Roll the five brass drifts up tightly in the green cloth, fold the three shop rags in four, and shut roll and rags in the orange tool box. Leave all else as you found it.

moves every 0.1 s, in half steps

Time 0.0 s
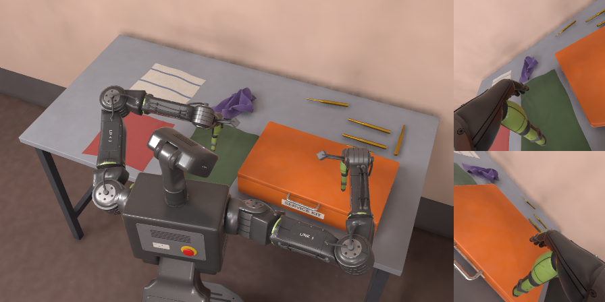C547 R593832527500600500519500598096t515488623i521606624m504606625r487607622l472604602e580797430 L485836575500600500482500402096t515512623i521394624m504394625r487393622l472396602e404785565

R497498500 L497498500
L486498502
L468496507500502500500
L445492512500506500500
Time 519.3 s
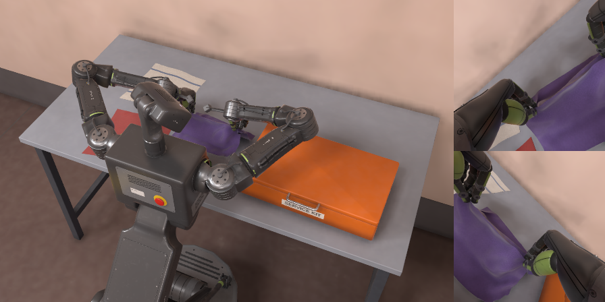C547 R501867619498600504520497598000t514539625i517552626m504551626r487547622l472549609e556796549 L455866643507600501448504414000t517461625i523447626m504452624r487453622l472451609e363804623

R510458524504500498500 L509460521504500498500t501473488m500505497
R512460528 L513460524506500499500
R514462532504500498500 L515462528
R516464536 L514464532503500500500
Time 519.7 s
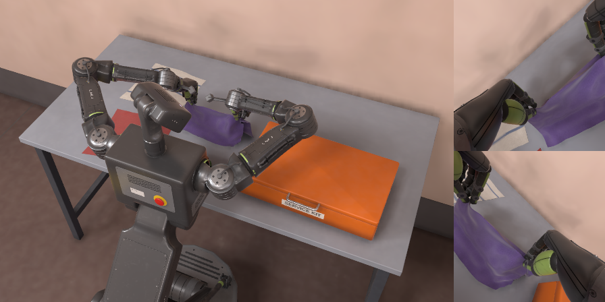C547 R504859626499600506520495598000t514539625i517552626m504551626r487547622l472549609e555793549 L457858649507600503448507415000t516460624i523448626m504456622r487453622l472451609e365801623

R517466539504500498500e492486504 L515466535504500498500
R517468541506500499500e490488508 L516468536504500498500
R517474539e491494509 L516472533504500498500
R516478533503500500500e491496509 L513476531504500498500t502474488
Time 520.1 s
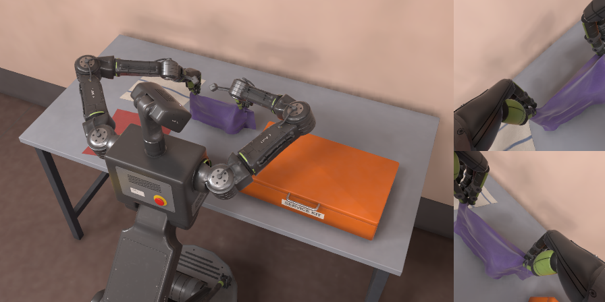C547 R508853634499600508520492598000t514539625i517552626m504551626r487547622l472549609e553791550 L460853656508599506449509415000t516460624i523448626m504456622r487453622l472451609e368799623

R512482525 L510484524
R509488519503500500500 L508488516
R504492508503500500500 L504492508
hold
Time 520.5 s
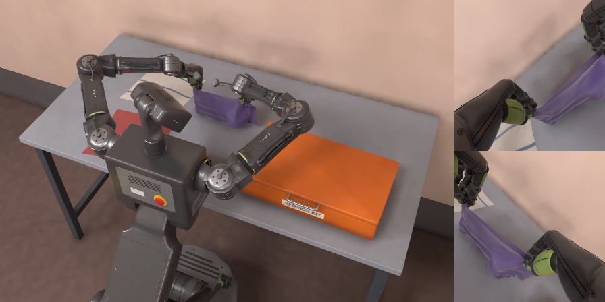C547 R510851639500600509519491598000t514539625i517552626m504551626r487547622l472549609e553790551 L462850661509599507449510415000t516460624i523448626m504456622r487453622l472451609e369798624

hold
hold
hold
L500498497
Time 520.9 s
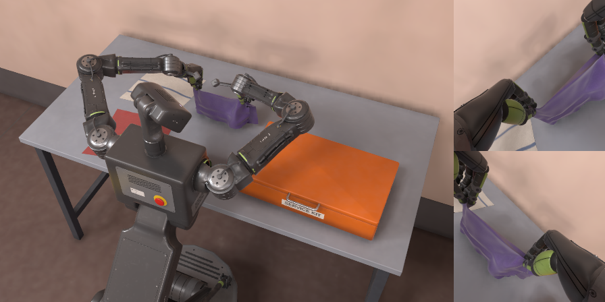C547 R510851639500600509519491598000t514539625i517552626m504551626r487547622l472549609e553790551 L462850661509599507449510415000t515460624i523448626m504456622r487453622l472451609e369798624

hold
hold
hold
hold
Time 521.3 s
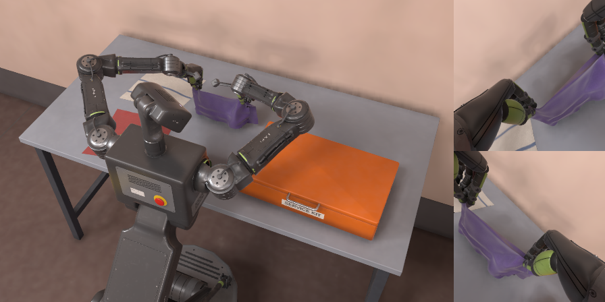C547 R510851639500600509519491598000t514539625i517552626m504551626r487547622l472549609e553790551 L462850660509599507449510415000t514459624i523448626m504455623r487453622l472451609e369798624

hold
hold
hold
hold
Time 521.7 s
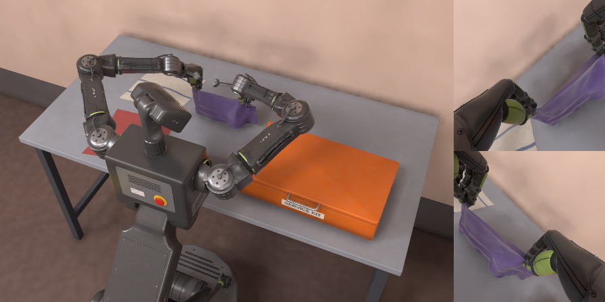C547 R510851639500600509519491598000t514539625i517552626m504551626r487547622l472549609e553790551 L462850660509599507449510415000t514458624i523448626m504455623r487453622l472451609e369798624

hold
hold
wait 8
R496494488 L494494488e495490497
R492490477497500500500 L488490479
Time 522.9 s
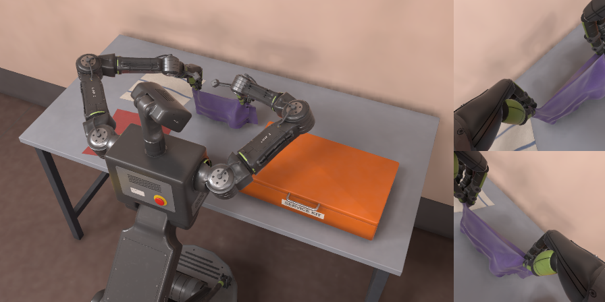C547 R509850638500600509519491598000t514539625i517552626m504551626r487547622l472549609e553790551 L461850659509599507449511415000t514458624i523448626m504455623r487453622l472451609e369798623

R487490466 L484490467499500502500
R484498460497500500500 L482498460496500502500
R484512457497500500500 L481510457496500502500
R484524460496500502500 L482524460
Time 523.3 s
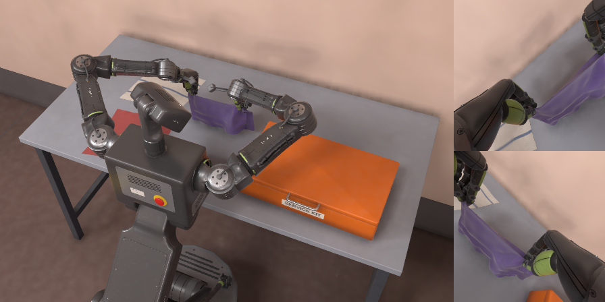C547 R506852629499600507520493598000t514539625i517552626m504551626r487547622l472549609e554789548 L458851651508600505448508415000t514458624i524448626m504455623r487453622l472451609e365797622

R486532461 L483532461497500500500
R485534462497500500500e505508496 L484534464497500500500
R485534462497500500500e503508500 L484534464496500502500
R485534465497500500500e504512501 L485534465
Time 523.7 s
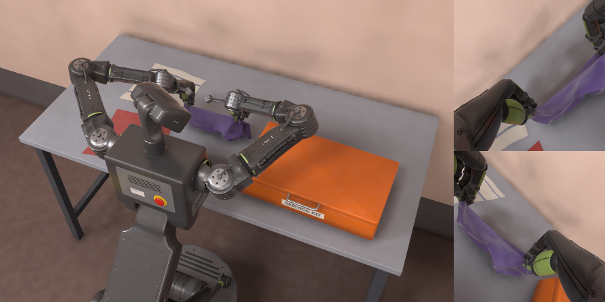C547 R503859621498600505520495598000t514539625i517552626m504551626r487547622l472549609e556791548 L454858643507600503449506414000t514458624i524448626m504455623r487453622l472451609e362801621

R489534468e506516502 L487534466499500502500
R489538468496500502500e505518503 L487538466496500502500
R486538468e504516505 L486536468
R486538468 L486536468
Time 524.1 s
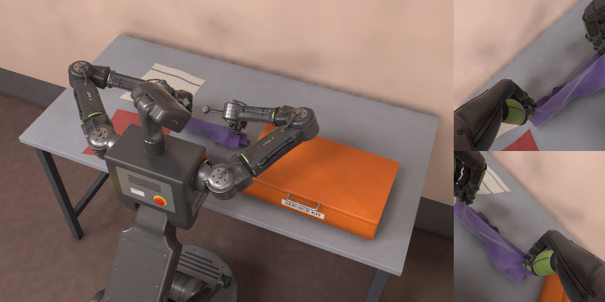C547 R500868615498600503520497598000t514539625i517552626m504551626r487547622l472549609e557795548 L451867637507600501449504414000t514458624i524448626m504455623r487453622l472451609e360804622

R487534466497500500500 L486536468499500502500
R487534466 L486536468e499514502
R487536466 L487536466497500500500e494514501
R487536466 L485534465e500518500
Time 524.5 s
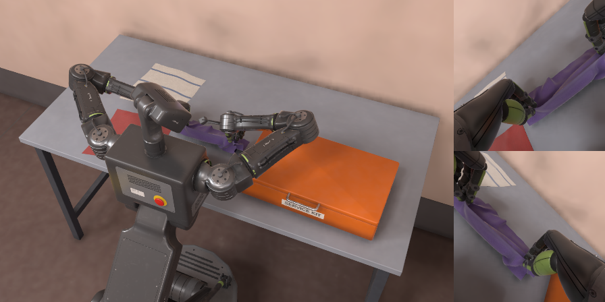C547 R497876608497600502520499598000t514539625i517552626m504551626r487547622l472549609e557800550 L449875630506600500449503414000t514458624i524448626m504455623r487453622l472451609e360808622

R487534466499500502500 L485534465
R485532465 L486532468499502502500
R489528468 L486528468
R490522473 L488522472
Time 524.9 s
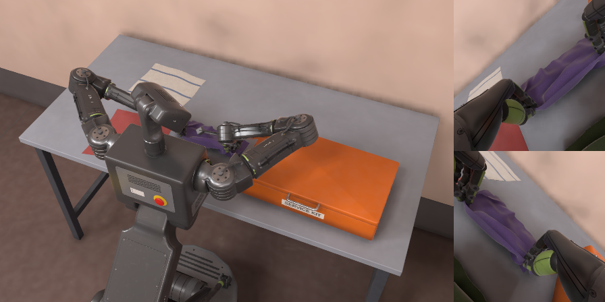C547 R494883601497600502520499598000t514539625i517552626m504551626r487547622l472549609e557805551 L446882623506600499448502415000t514458624i524448626m504455623r487453622l472451609e359812622

R491516479 L491516479
R494510484 L494510484
R497506490 L497504490
hold
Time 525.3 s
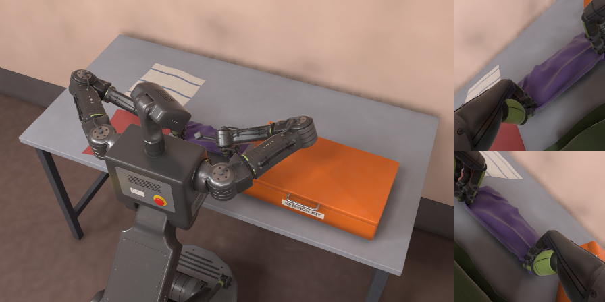C547 R493885599497600501520499598000t514539625i517552626m504550626r487547622l472549609e557808552 L445884620505600499448502415000t514458624i524448626m504455623r487453622l472451609e359814622

hold
hold
R501484498e500482497 L498486499
R501470498 L500472500
R500454500 L502454501
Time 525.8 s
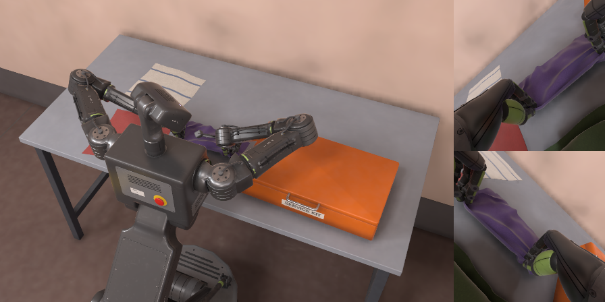C547 R493882599497600501520499598000t514539625i517552626m504550626r487547622l472549609e557805552 L445882621505600499448502415000t514458624i524448626m504455623r487453622l472451609e358813622

R502442501 L502442501e495462494
R503436502 L500436503
R502438501 L500436503
R502438501e498456479 L502436501
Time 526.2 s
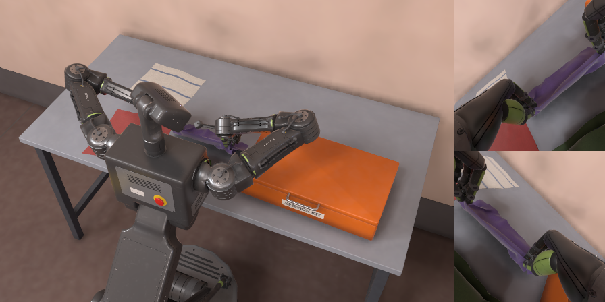C547 R493869600496600502520499598000t514539625i517552626m504550626r487547622l472549609e558797548 L445869621505600499448502415000t514458624i524448626m504455623r487453622l472451609e356805620

R502436501 L502436501
R502436501498500499500 L500436503
R502436501 L500436503
R503436502 L502436501e496466488
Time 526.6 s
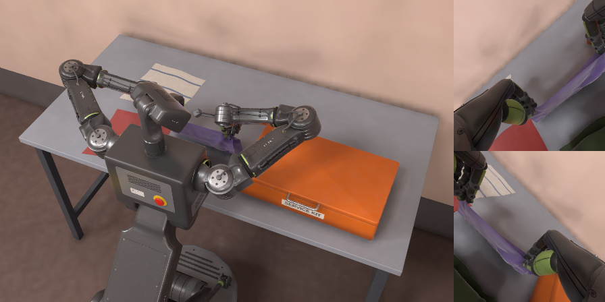C547 R493856600497600501520500598000t514539625i517552626m504550626r487547622l472549609e557788543 L445855622505600499448502415000t514458624i524448626m504455623r487453622l472451609e355799618

R503438502 L502438501e495464487
R503444500 L502444501
R501454498 L502452501
R500464500 L500464500
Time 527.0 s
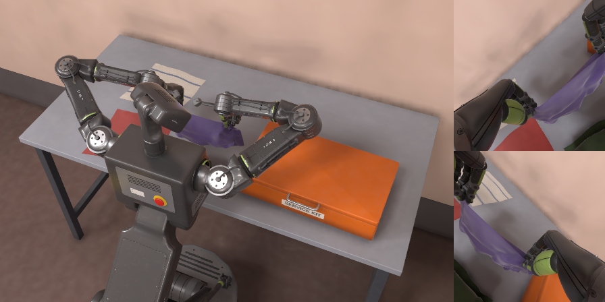C547 R494844601497600501520500598000t514539625i517552626m504550626r487547622l472549609e557783539 L446843622505600499448502415000t514458624i524448626m504455623r487453622l472451609e354793615

R500474500e497486490 L500474500
Re497488493
R500494497 L500494497
hold
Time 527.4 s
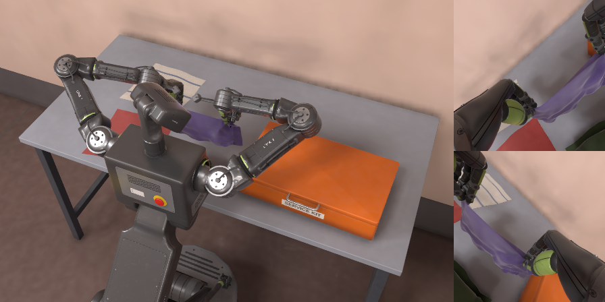C547 R494841601497600501520500598000t514539625i517552626m504550626r487547622l472549609e556781538 L446840623505600499448502415000t514458624i524448626m504455623r487453622l472451609e354791615

hold
hold
hold
L498498499
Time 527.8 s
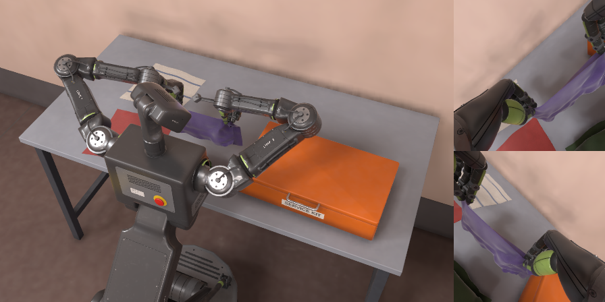C547 R494841601497600501520500598000t514539625i517552626m504550626r487547622l472549609e556781538 L446840623505600499448502415000t514458624i524448626m504455623r487453622l472451609e354791615

hold
hold
hold
hold
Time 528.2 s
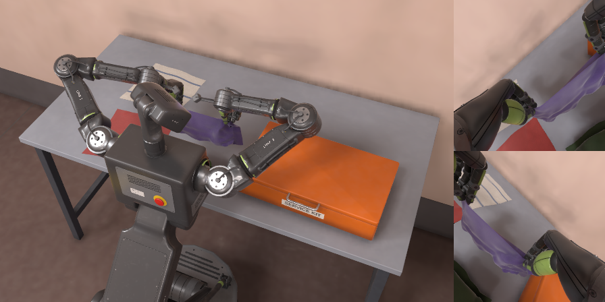C547 R494841601497600501520500598000t514539625i517552626m504550626r487547622l472549609e556781538 L446840623505600499448502415000t514458624i524448626m504455623r487453622l472451609e354791615

hold
hold
hold
hold
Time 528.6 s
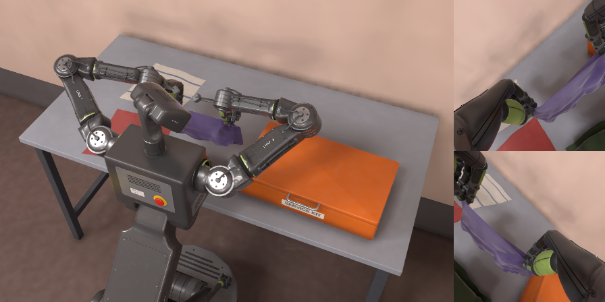C547 R494841601497600501520500598000t514539625i517552626m504550626r487547622l472549609e556781538 L446840623505600499448502415000t514458624i524448626m504455623r487453622l472451609e354791615

hold
hold
hold
hold
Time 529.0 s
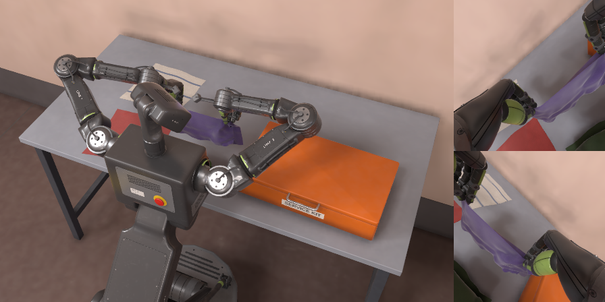C547 R494841601497600501520500598000t514539625i517552626m504550626r487547622l472549609e556781538 L446840623505600499448502415000t514458624i524448626m504455623r487453622l472451609e354791615

hold
hold
hold
hold
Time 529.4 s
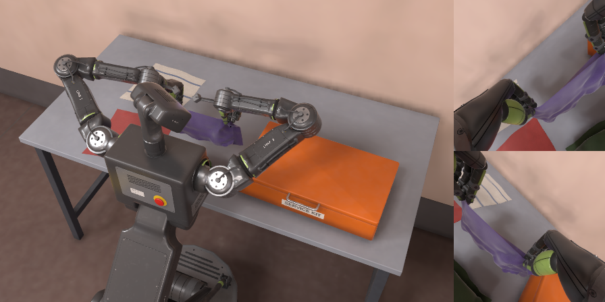C547 R494841601497600501520500598000t514539625i517552626m504550626r487547622l472549609e556781538 L446840623505600499448502415000t514458624i524448626m504455623r487453622l472451609e354791615

R503508502 L502506504
R506518509 L504518508
R509528519 L507530517
R511536522 L510536524
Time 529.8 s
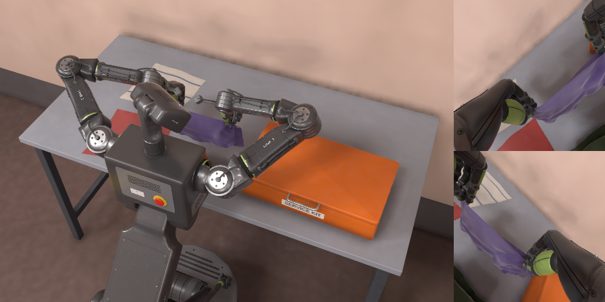C547 R495845603497600501520500598000t514539625i517552626m504550626r487547622l472549609e556783540 L447844625505600499448502415000t514458624i524448626m504455623r487453622l472451609e355793616

R513538526 L512536525
R512536528499500502500 L513536526499500502500
R514532529 L513534531
R514532532499500502500 L514532532498500499500
